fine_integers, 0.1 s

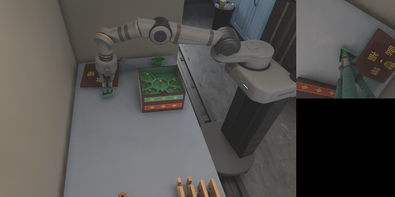R 732 -208 42, 11 1 -99, 83 -55 9, 12. Base. Camera 792 654 856, -22 -65 -73, -95 31 0
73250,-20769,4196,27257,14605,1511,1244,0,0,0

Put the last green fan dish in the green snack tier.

73155,-20737,7796,27494,14120,1498,920,-3,-21,0
